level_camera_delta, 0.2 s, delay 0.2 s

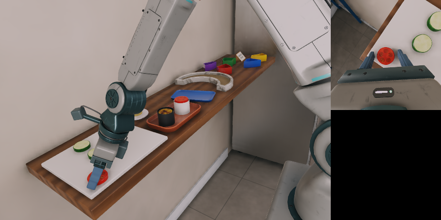R -214 385 478, -49 87 -1, -2 0 100, 67. Camera 414, -4 43 90, 100 10 0

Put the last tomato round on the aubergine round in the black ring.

R501493502500500500483
